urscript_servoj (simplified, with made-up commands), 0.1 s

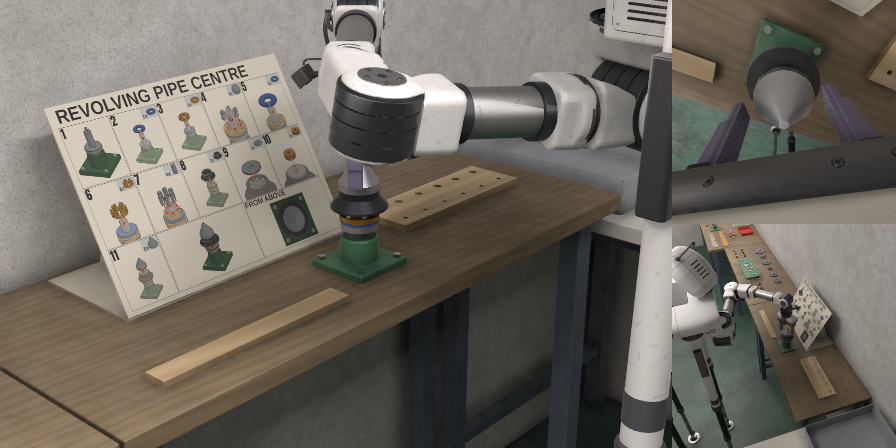R joints -75 95 81 125 81 95 95, 623 84 1006, 1 0 -100, 57 -82 1, 72. Torso joints 676. Base. Camera -402 1193 1524, 65 -67 -37, -72 -69 -2
servoj([-1.3146, 1.6543, 1.4059, 2.1757, 1.4115, 1.6504, 1.6617])
rq_move(87)
set_torso([0.676])
set_base([0.000, 0.000, 0.0000])

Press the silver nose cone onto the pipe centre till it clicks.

servoj([-1.3131, 1.6978, 1.3303, 2.1546, 1.3350, 1.6910, 1.6651])
